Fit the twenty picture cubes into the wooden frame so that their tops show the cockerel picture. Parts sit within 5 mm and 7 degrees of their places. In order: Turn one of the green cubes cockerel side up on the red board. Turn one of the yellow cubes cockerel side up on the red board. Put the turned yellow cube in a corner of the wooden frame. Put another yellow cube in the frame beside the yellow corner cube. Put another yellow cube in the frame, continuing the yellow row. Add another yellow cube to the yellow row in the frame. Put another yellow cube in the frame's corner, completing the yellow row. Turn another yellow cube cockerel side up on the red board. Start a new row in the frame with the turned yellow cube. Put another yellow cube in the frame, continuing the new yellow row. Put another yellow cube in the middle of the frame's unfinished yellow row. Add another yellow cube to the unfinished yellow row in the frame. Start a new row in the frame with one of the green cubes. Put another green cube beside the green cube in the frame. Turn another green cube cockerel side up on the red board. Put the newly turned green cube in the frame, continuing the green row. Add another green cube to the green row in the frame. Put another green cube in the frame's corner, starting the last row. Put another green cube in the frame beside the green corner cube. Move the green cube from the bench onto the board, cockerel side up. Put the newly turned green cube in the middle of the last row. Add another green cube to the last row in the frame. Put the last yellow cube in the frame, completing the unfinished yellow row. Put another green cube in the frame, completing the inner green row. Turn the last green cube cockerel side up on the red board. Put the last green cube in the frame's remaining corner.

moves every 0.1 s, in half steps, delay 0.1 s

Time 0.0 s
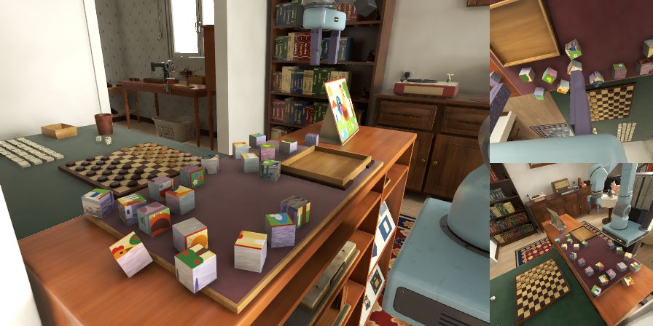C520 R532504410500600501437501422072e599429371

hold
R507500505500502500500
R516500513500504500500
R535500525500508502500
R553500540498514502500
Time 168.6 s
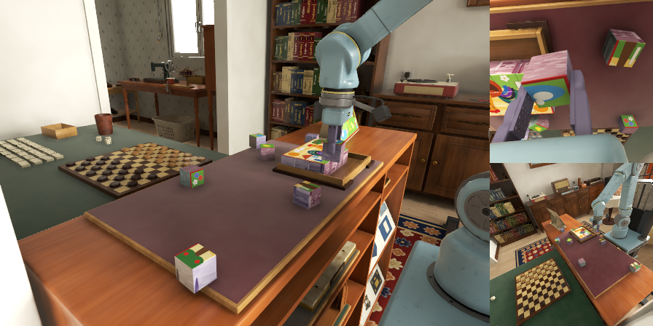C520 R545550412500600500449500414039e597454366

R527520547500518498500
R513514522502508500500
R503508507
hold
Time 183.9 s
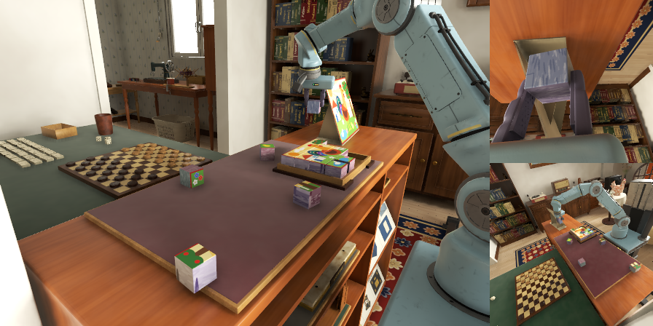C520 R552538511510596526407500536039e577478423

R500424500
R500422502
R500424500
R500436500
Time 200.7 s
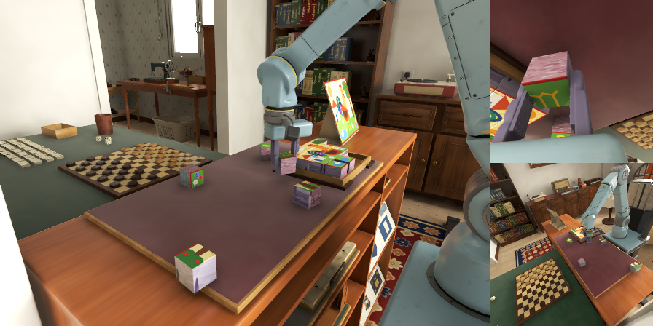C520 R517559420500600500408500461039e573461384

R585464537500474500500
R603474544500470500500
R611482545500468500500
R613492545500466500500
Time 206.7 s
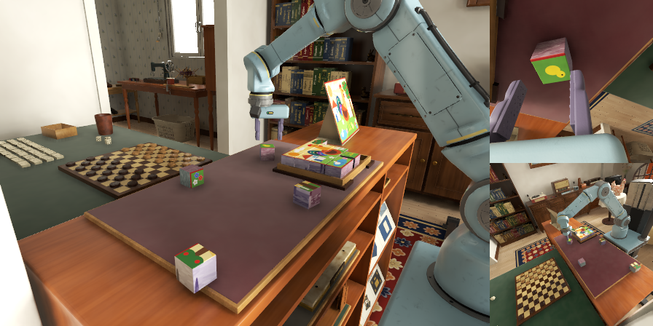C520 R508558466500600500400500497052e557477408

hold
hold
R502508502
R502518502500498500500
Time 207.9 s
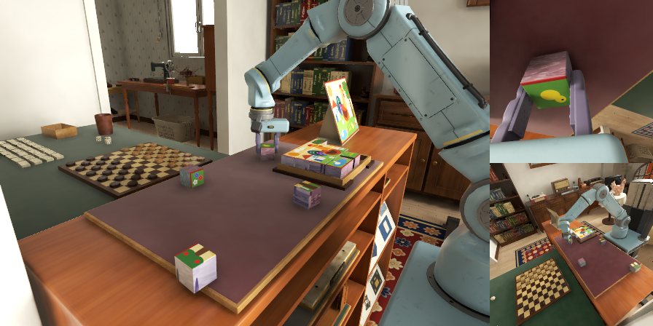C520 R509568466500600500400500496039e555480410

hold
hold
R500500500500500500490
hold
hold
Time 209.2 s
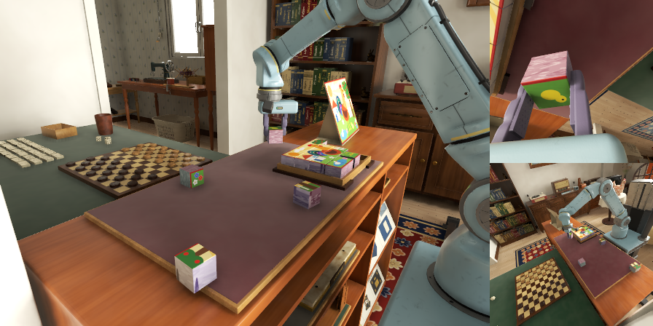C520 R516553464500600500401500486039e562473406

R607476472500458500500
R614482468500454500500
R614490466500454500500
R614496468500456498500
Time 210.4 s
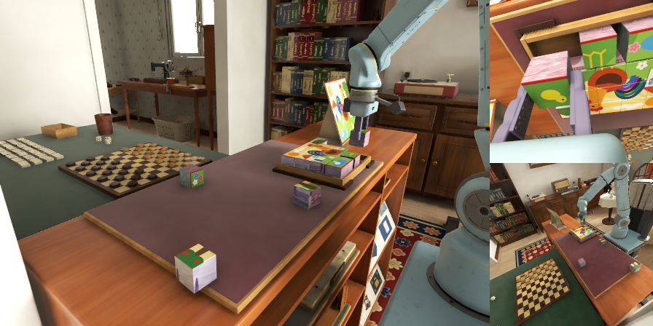C520 R573553449500600500439500421039e595457384

hold
hold
R500506500
R500512500
R500518500
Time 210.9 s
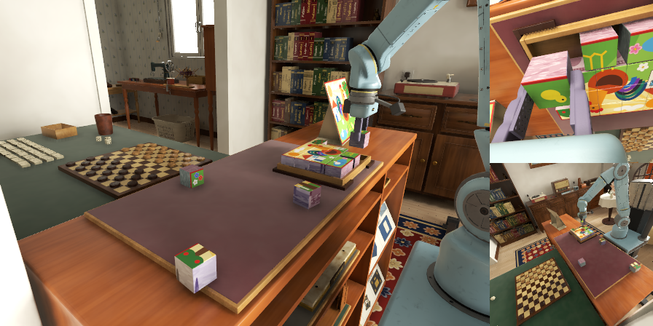C520 R573554449500600500439500421039e595457385

R500522500
R498526502
R497526504
R498528502
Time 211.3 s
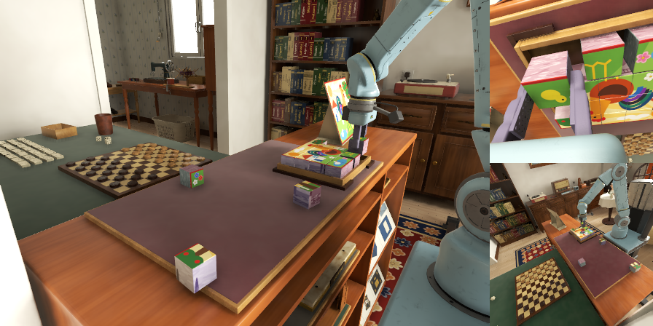C520 R572559449500600500439500421039e593458388

R498528500
R498526498
R497520493
R494512489
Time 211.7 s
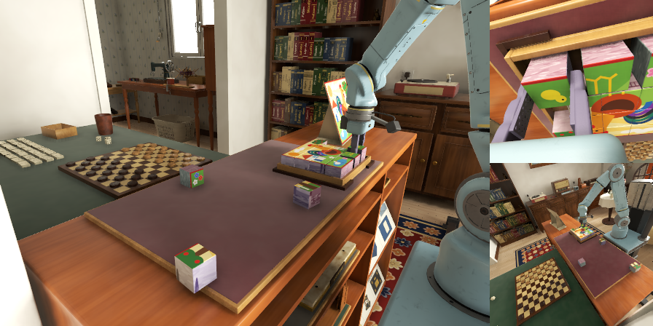C520 R572565449500600500439500421039e592459391

R490504486
R492502489
R493500491
R497500495
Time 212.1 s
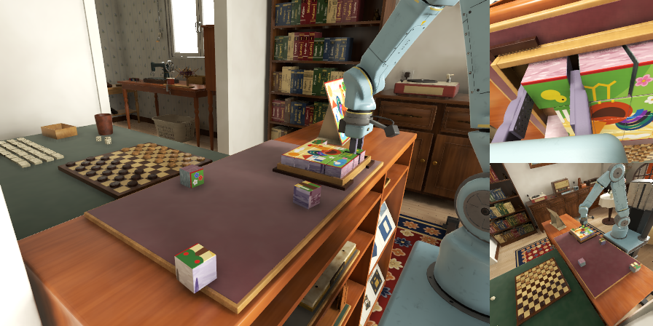C520 R570566447500600500439500421039e591459391

hold
R502502502
R502502502500500500510
R502500502500500500507
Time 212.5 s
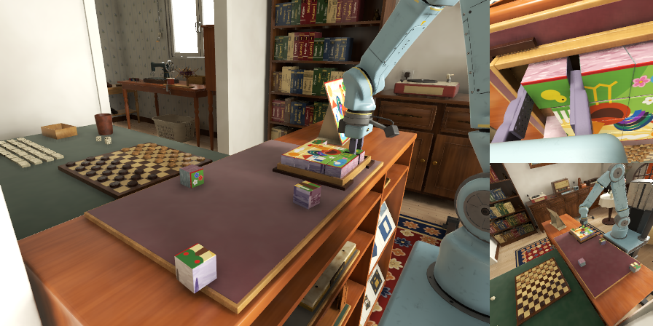C520 R570566446500600500439500421039e591459391

hold
R500500500
hold
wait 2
R498496498
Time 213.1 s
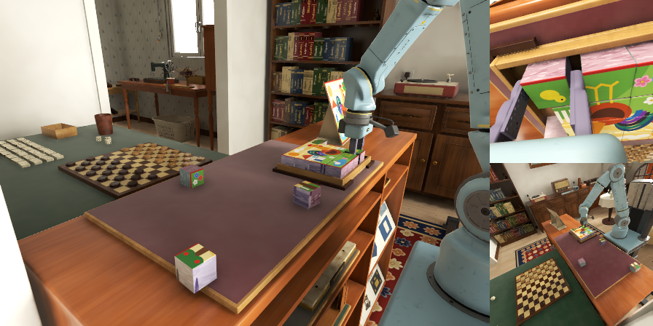C520 R570566446500600500439500421046e591459391

R498486498
R500476500500500500496
R505466505
R510460514500500500481
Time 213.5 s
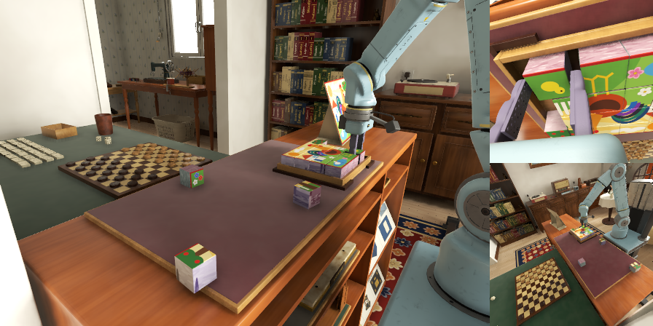C520 R570563446500600500439500421042e592458389

R522472530
R532492543500500500480
R534508545
R527518536
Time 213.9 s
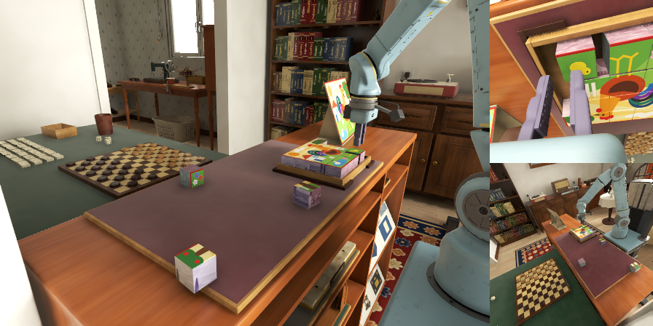C520 R574558452500600500439500421020e594458389

R515532520
R505540507
R497530495
R492514489
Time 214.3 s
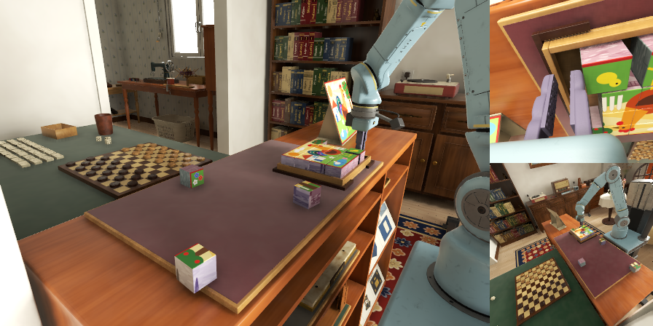C520 R578565457500600500439500421015e593460396

R490504484
R490502486
R493500491
R495500495
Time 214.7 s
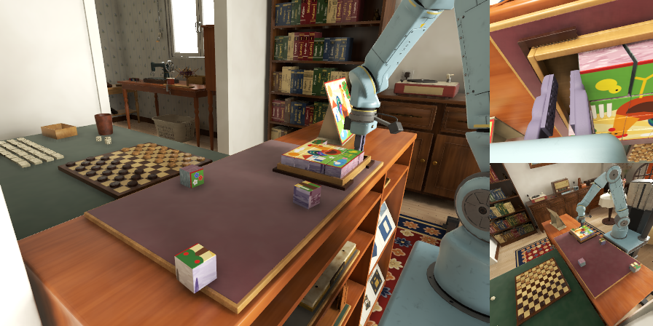C520 R576566454500600500439500421015e592460396

hold
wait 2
R502498502
R505496505
R503490505
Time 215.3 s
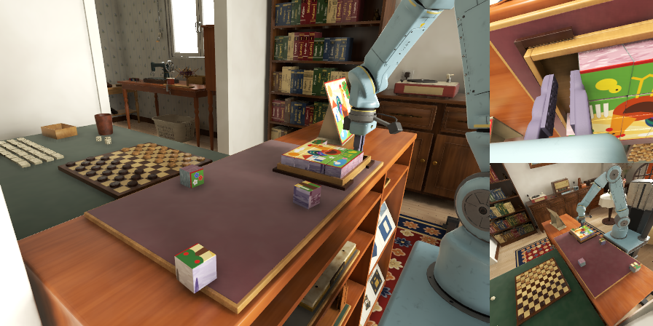C520 R576566454500600500439500421015e592460395

R502480500
R500464500
R496452497
R479452477
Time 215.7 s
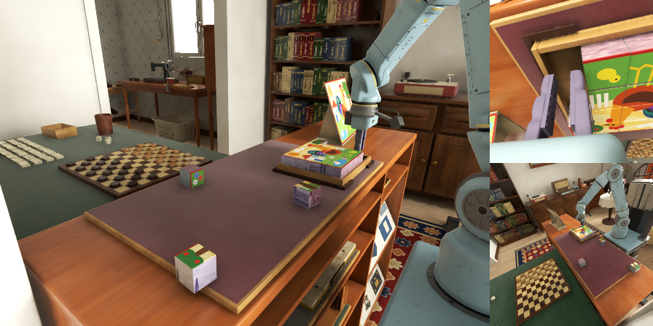C520 R576561454500600500439500421015e593459393

R459460449500502500505
R440474426
R424484410498502500508
R418488401
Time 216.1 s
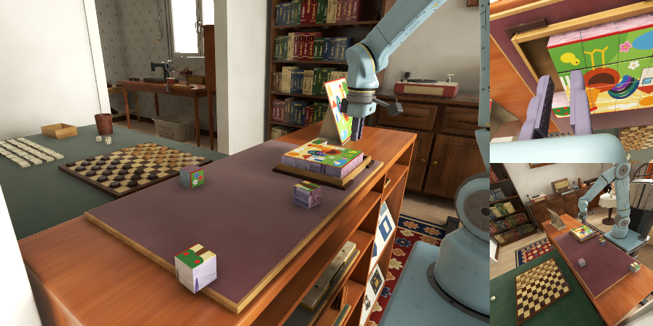C520 R568553445500600501438500421020e595456382

R420490401500502500503
R419492403500502500500
R417492403498502500503
R417492403498502500500
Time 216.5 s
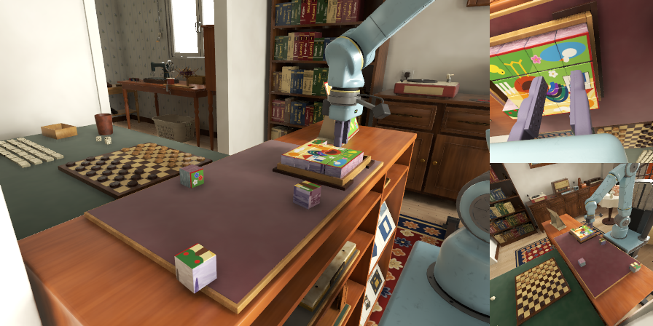C520 R550550423500600501437501422027e596455371

R421492405500502500503
R419494403500502500500
R417496403498502500504
R417500403498504502500
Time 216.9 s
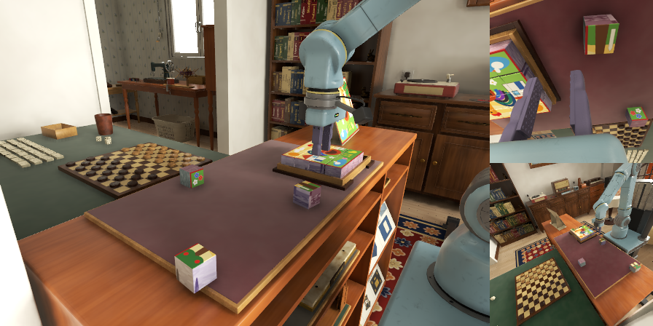C520 R533548402501600501436501423033e594455368

R419506403498504502503
R419510405
R419512405500502500503
R419510403
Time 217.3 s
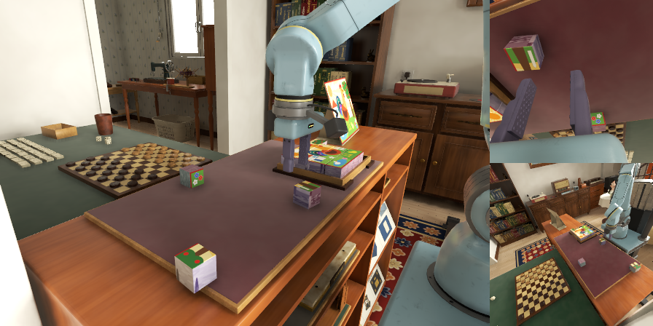C520 R515549380500600500434500425040e584456370

R417512403500502500503
R419512407
R419512405498502502503
R419512403e415536489
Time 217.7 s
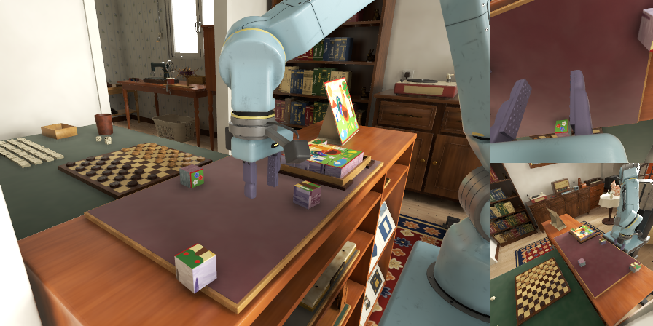C520 R499552362501600501433501426046e567461371

R422514410500502500500
R436518426500502500500
R452522442
R472520470
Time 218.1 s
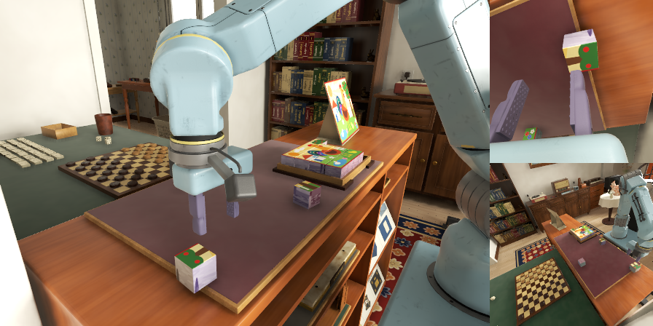C520 R482554341501600501432501427049e549469366

R488516486500502502503
R497508495
hold
hold
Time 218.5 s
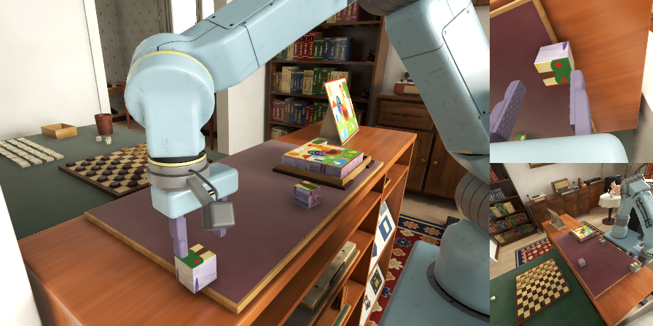C520 R477558335500600501431500428052e545472364

hold
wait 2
R497508504
R493518505
R491530505
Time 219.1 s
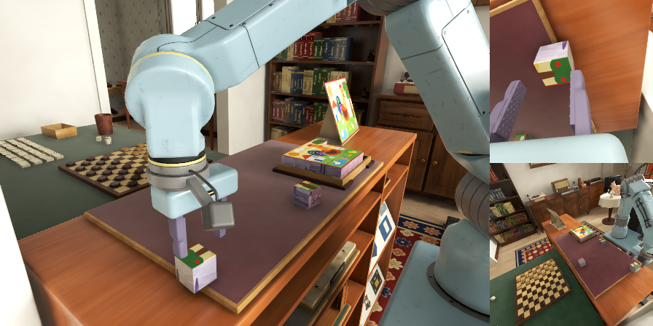C520 R477558335500600500431500428052e544473364

R493540503
R498538502
R500526500500498500479
R502512500
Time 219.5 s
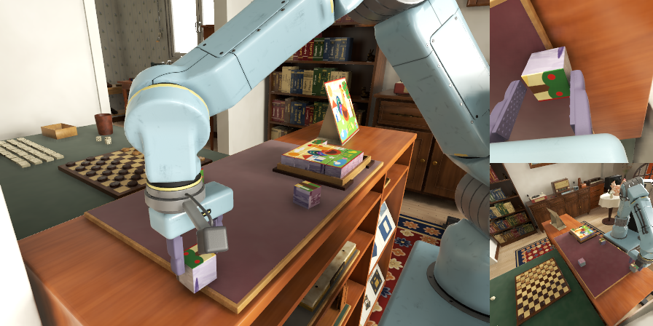C520 R475566336500600500431500428052e541475364

R502504502
hold
hold
hold
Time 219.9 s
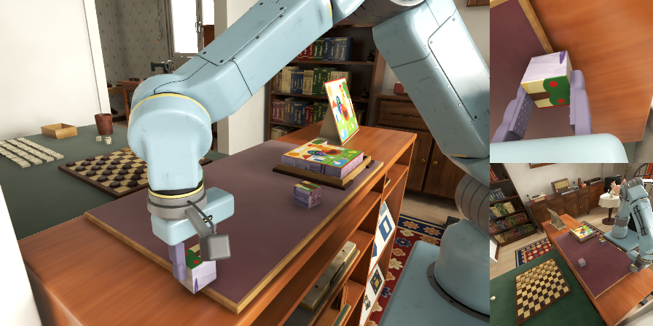C520 R476568336500600500432500427039e540476365

R500490500
R500476500500500500490
R500458500
R503446505500502500500
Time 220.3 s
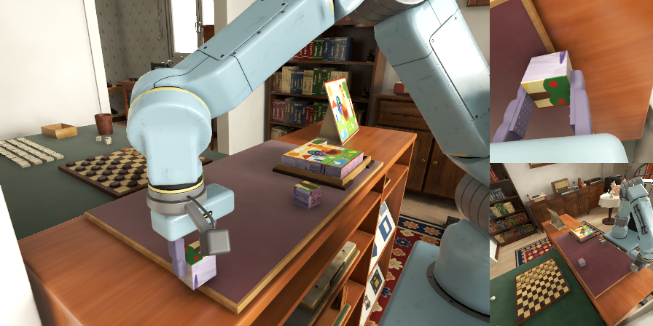C520 R476567336500600500431500427039e541475365

R517446525500508500500
R531456549500516500500
R549468576500524500500
R562478596500530500500
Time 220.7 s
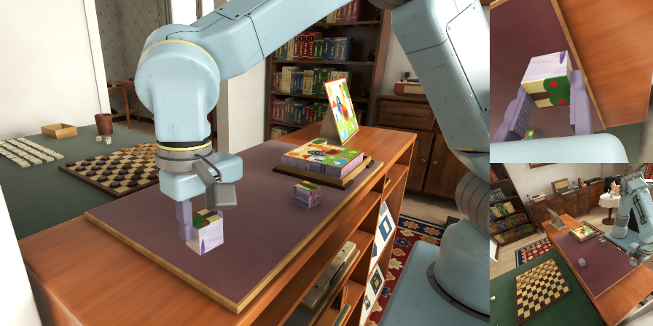C520 R479555342500600500427500432039e549469366

R569484607500534498500
R569486609500534498500
R569486609500534500500
R569486609500534500500
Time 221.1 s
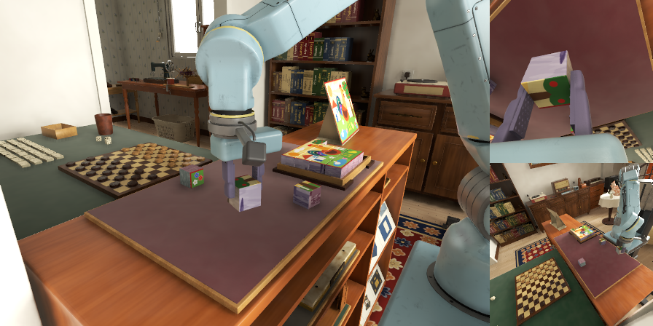C520 R492551361500600500414500449039e566461371

R569488607500534498500
R567488607500534498500
R567488607500534500500
R569490607500534500500
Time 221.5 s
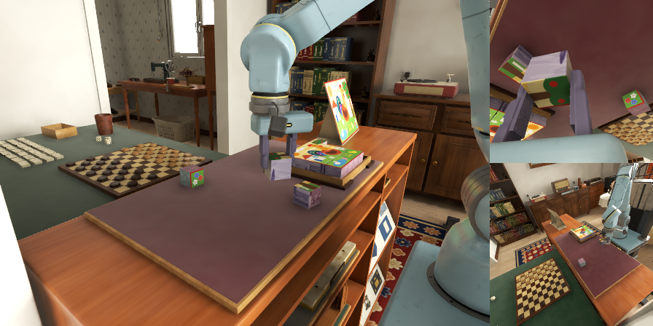C520 R509548388500600500403500476039e579457373

R569494607500534498500
R567500607500534498500
R567504609502536500500
R569504609502536500500
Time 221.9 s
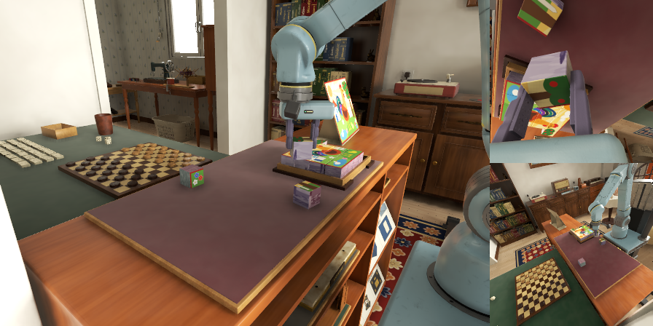C520 R524547412500600499400500501039e585456375

R569506607500534500500
R567506607500534500500
R569508609500534498500
R569508607500534498500
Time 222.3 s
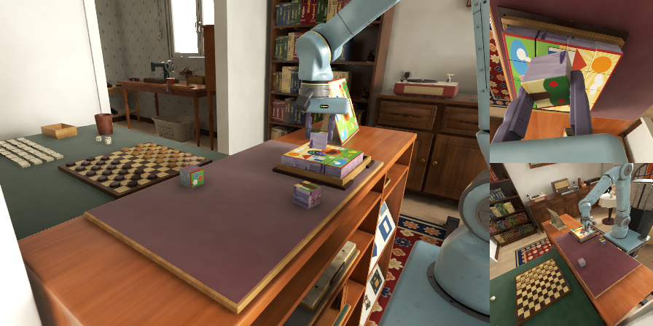C520 R539548435500600500404500528039e586457382

R567508607502534500500e500516557
R566508603502534500500
R557512589500528500500
R544516571500522500500
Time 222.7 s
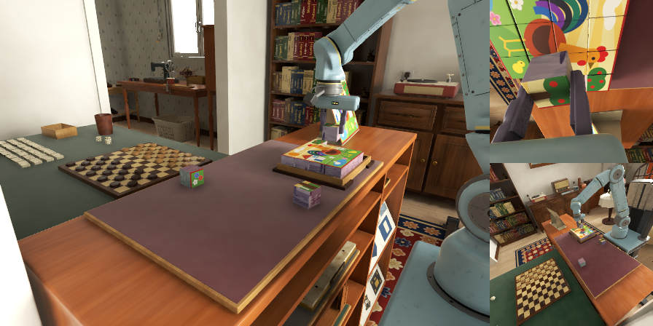C520 R554550459500600500414500551039e585460393

R528514543502514500500
R513512520
R503506507500502500500
hold
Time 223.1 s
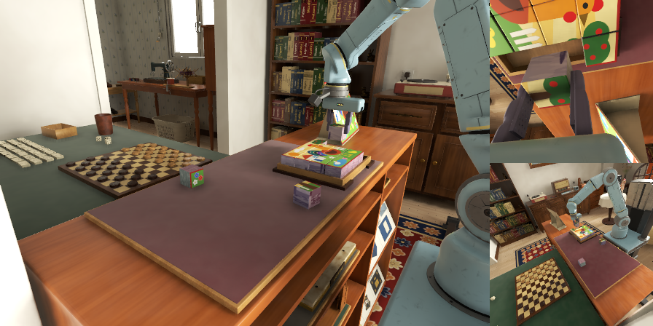C520 R561552469500600500420500561039e585463401

hold
hold
hold
R500506500
R500510500
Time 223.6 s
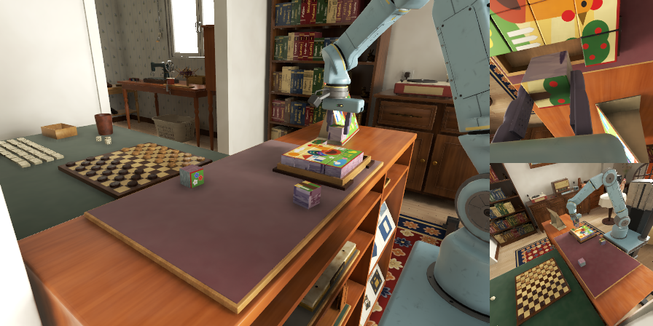C520 R561553469500600500421500561039e585463401

R498518500
R498522500
R498526498
R499524496
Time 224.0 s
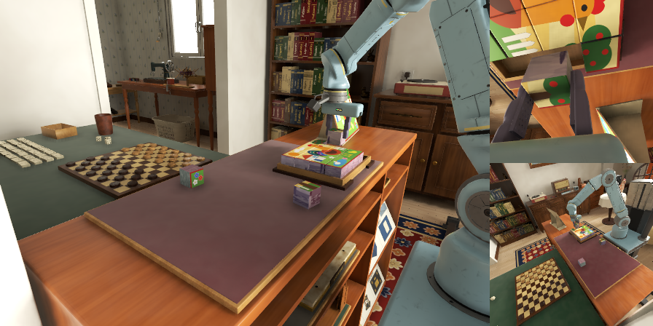C520 R561556470500600500421500561039e584464403

R496526497
R498528500
R500528500
R502524500
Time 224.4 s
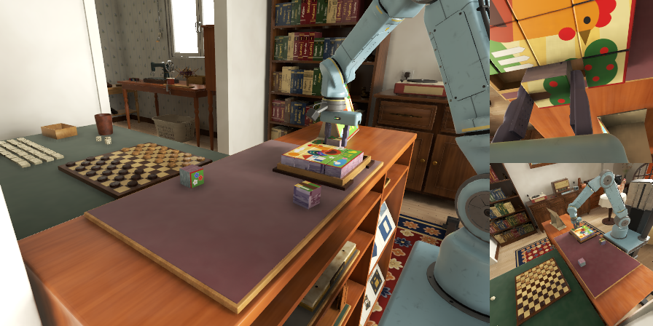C520 R560563469500600500421500561039e582466405

R500516500
R500508500500500500510
R500502500500500500507
hold
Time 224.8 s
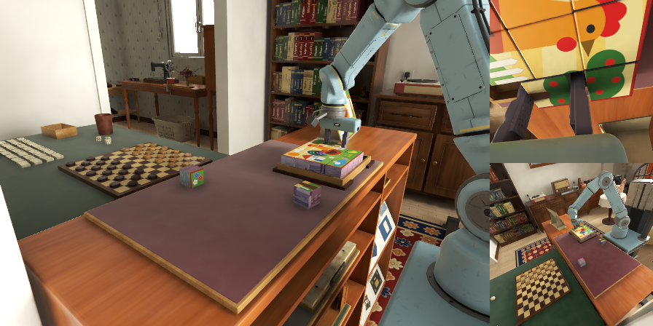C520 R560566469500600500421500561039e581467407

hold
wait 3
R500498502
R500490502
R500482500
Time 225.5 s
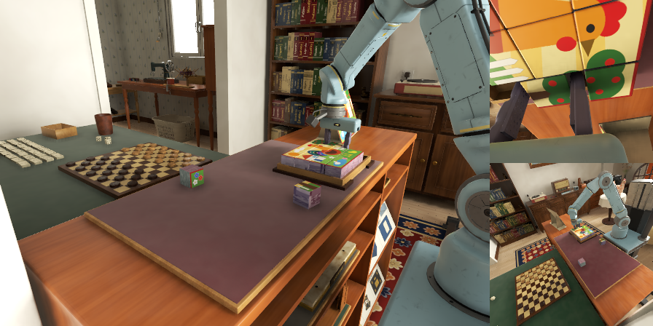C520 R560566469500600500421500561046e581467407

R500466500
R496454497
R489450478500502500500
R478454454
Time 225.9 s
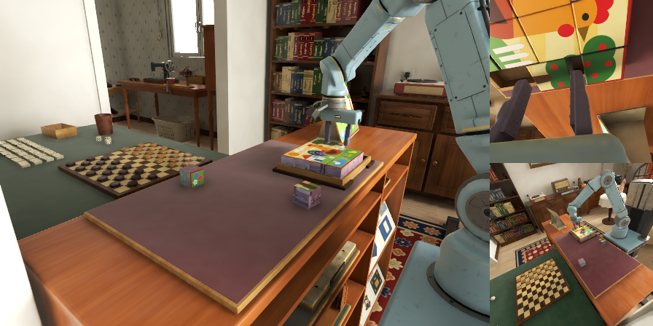C520 R560559469500600500421500561046e583465404

R466466428500506500500
R455478410500508498503
R449482397500508498500
R447486393498508500500
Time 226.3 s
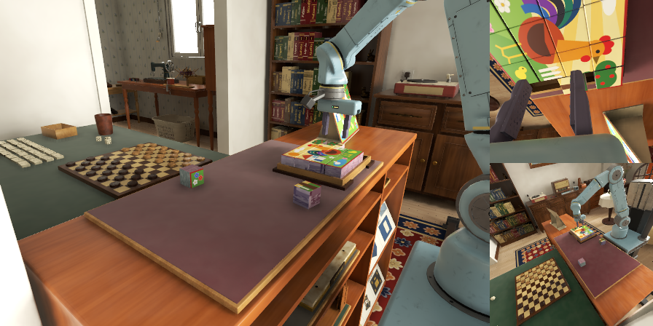C520 R553551455500600501423500564046e585460391

R449492391498508500500
R449500395500508500500
R447508393500508500500
R447514393498508500500
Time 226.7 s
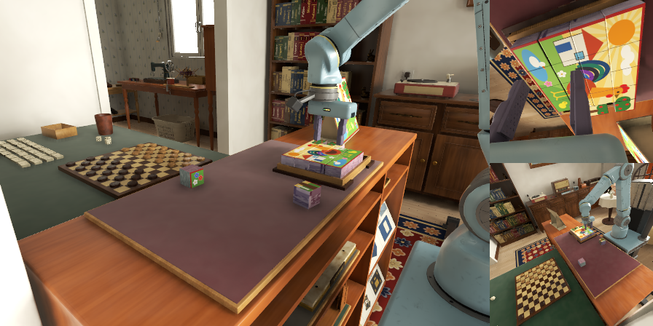C520 R543549434500600500427500568049e588456379

R450518400498506500503
R452522404500506502500
R461524421500506502500
R472524441498504500500
